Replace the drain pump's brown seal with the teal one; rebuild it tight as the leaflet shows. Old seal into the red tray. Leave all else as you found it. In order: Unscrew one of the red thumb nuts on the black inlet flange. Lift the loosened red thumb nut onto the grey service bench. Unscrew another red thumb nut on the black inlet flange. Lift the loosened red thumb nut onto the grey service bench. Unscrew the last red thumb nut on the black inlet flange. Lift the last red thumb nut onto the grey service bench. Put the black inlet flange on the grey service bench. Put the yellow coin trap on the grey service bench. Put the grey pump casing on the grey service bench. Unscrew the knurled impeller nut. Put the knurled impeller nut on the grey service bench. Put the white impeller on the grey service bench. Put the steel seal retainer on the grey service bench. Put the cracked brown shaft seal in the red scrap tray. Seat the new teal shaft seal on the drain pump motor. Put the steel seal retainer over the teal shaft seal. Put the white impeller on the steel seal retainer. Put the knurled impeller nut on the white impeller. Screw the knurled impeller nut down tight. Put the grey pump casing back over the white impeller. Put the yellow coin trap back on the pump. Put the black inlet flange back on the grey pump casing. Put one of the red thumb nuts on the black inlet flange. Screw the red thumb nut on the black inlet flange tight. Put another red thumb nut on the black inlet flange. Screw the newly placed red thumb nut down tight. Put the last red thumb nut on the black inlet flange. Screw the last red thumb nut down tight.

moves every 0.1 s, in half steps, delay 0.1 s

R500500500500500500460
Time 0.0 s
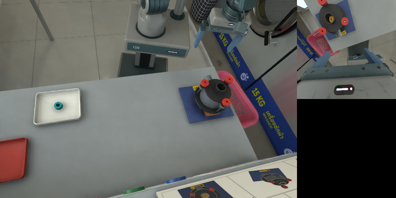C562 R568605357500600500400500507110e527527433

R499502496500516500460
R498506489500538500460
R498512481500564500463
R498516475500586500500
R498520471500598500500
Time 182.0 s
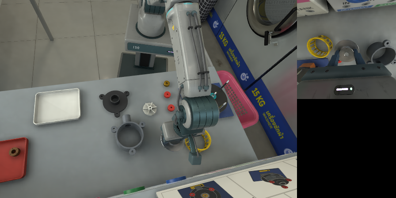C562 R539636288501600500402501480046e525556374

R565438566
R568446571
R571456574
R573464576
R575474577
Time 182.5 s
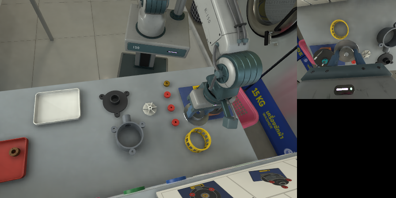C562 R555622304501600500402501480046e530545386

R575482577
R573492576
R568502571
R553516557
R536526539
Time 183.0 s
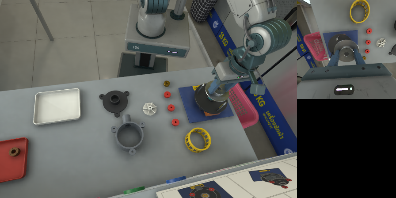C562 R575619324501600500402501480046e535538399

R518532519
R507532506
R500532500
R500528500
R500516500
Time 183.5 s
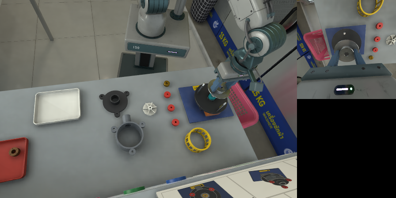C562 R580627329501600501402501480046e537538400

hold
hold
hold
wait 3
R500514500
R500530500
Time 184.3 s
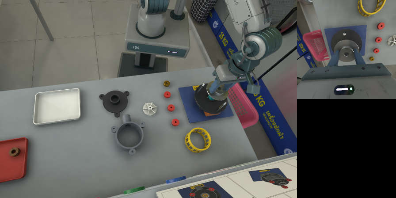C562 R580629329501600501402501480046e537538399

R500538500e498508481
R500536500
R498534498
R500532500
R502524500
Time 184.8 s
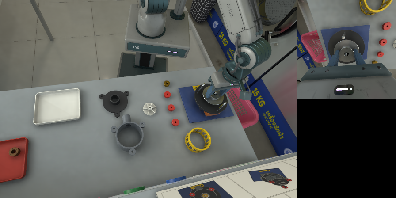C562 R580640329501600501402501480046e537541394

R500514500
R500510500
R500510500
R500506500
hold
hold
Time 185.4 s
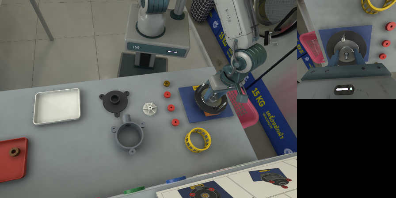C562 R580642329501600501402501480046e538541393

R500506500500500500513
hold
hold
hold
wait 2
R500482500
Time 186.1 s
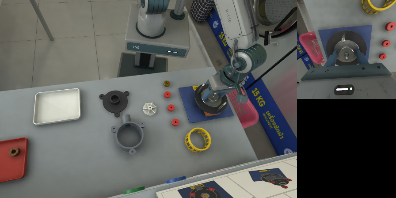C562 R580643329500600500402501480059e538541393

R500460500
R500440500
R500436502
R500434500
R496436499
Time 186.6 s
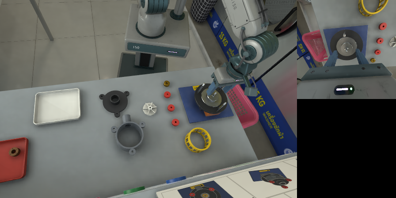C562 R580629329501600500402501480059e536538398

R474448496
R446464494
R419480488
R403492486500500500509
R395502484
